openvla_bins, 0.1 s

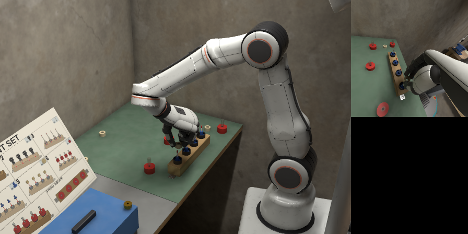R 12 88 1522, -6 75 66, 94 -18 29, 18, tips 21 46 177, 33 84 179, 9 85 178, -14 60 83, -31 58 76. Base. Camera 959, -1 -87 -49

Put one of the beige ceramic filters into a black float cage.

127 129 128 128 128 128 6 128 128 128 128 128 128 128 128 128 128 128 128 128 128 128 128 128 128
